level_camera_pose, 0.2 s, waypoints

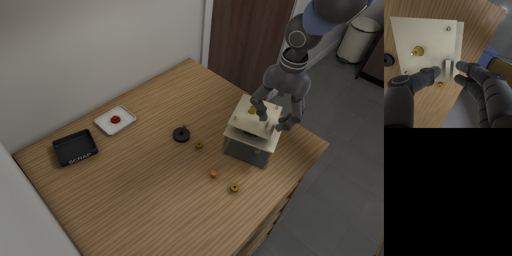R 243 570 554, -1 100 0, 89 1 -45, 28, tips 0 -25 176, 15 25 178, -15 25 178. Base. Camera 754, 2 74 67, 100 -3 0
R561642389499600500589501455028t500500500i500500500m500500500 B500500500

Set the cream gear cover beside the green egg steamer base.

R561645389499600500589501455020t500505499i500495499m500495499
